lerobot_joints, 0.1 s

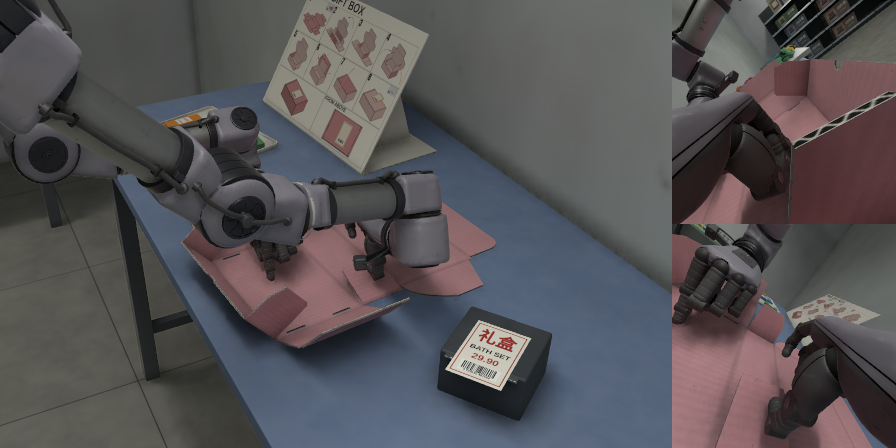R joints 36 -4 41 61 -71 -95, 572 -29 40, 9 42 -91, 18 89 42, 35, tips 15 12 113, 24 81 114, 5 44 74, -11 40 66, -27 38 60. L joints 13 -7 74 50 -87 -91, 435 32 14, -1 -35 -94, 0 94 -35, 0, tips 21 -44 80, 20 -47 125, 5 -44 75, -11 -40 66, -27 -37 60. Torso joints 542. Base. Camera -36 -938 802, 44 72 -54, 85 -52 0
{"right_j1.pos": 36.3, "right_j2.pos": -4.3, "right_j3.pos": 40.6, "right_j4.pos": 61.1, "right_j5.pos": -70.8, "right_j6.pos": -94.9, "right_grip.pos": 37, "right_thumb_x.pos": 14.6, "right_thumb_y.pos": 12.0, "right_thumb_z.pos": 112.9, "right_index_x.pos": 23.9, "right_index_y.pos": 80.7, "right_index_z.pos": 113.6, "right_middle_x.pos": 5.0, "right_middle_y.pos": 43.7, "right_middle_z.pos": 74.1, "right_ring_x.pos": -11.3, "right_ring_y.pos": 39.8, "right_ring_z.pos": 65.8, "right_little_x.pos": -27.1, "right_little_y.pos": 37.7, "right_little_z.pos": 59.8, "left_j1.pos": 12.9, "left_j2.pos": -7.5, "left_j3.pos": 73.9, "left_j4.pos": 50.3, "left_j5.pos": -87.0, "left_j6.pos": -91.3, "left_grip.pos": 0, "left_thumb_x.pos": 21.4, "left_thumb_y.pos": -44.2, "left_thumb_z.pos": 80.4, "left_index_x.pos": 20.4, "left_index_y.pos": -47.3, "left_index_z.pos": 124.6, "left_middle_x.pos": 5.0, "left_middle_y.pos": -43.9, "left_middle_z.pos": 74.7, "left_ring_x.pos": -11.3, "left_ring_y.pos": -39.7, "left_ring_z.pos": 65.8, "left_little_x.pos": -27.0, "left_little_y.pos": -37.2, "left_little_z.pos": 59.7, "t1.pos": 542.4, "forward.pos": 0.0, "left.pos": 0.0, "turn_left.pos": 0.0}

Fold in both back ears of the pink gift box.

{"right_j1.pos": 35.6, "right_j2.pos": -3.9, "right_j3.pos": 42.3, "right_j4.pos": 61.0, "right_j5.pos": -71.4, "right_j6.pos": -94.2, "right_grip.pos": 36, "right_thumb_x.pos": 15.6, "right_thumb_y.pos": 13.0, "right_thumb_z.pos": 112.9, "right_index_x.pos": 24.3, "right_index_y.pos": 80.8, "right_index_z.pos": 113.6, "right_middle_x.pos": 5.0, "right_middle_y.pos": 43.8, "right_middle_z.pos": 74.1, "right_ring_x.pos": -11.3, "right_ring_y.pos": 39.8, "right_ring_z.pos": 65.9, "right_little_x.pos": -27.1, "right_little_y.pos": 37.7, "right_little_z.pos": 59.8, "left_j1.pos": 12.5, "left_j2.pos": -7.7, "left_j3.pos": 72.7, "left_j4.pos": 49.6, "left_j5.pos": -85.8, "left_j6.pos": -92.4, "left_grip.pos": 0, "left_thumb_x.pos": 21.4, "left_thumb_y.pos": -44.3, "left_thumb_z.pos": 80.4, "left_index_x.pos": 20.5, "left_index_y.pos": -46.8, "left_index_z.pos": 124.6, "left_middle_x.pos": 5.0, "left_middle_y.pos": -43.9, "left_middle_z.pos": 74.6, "left_ring_x.pos": -11.1, "left_ring_y.pos": -39.7, "left_ring_z.pos": 65.7, "left_little_x.pos": -27.2, "left_little_y.pos": -37.1, "left_little_z.pos": 60.2, "t1.pos": 541.5, "forward.pos": 0.0, "left.pos": 0.1, "turn_left.pos": 0.0}
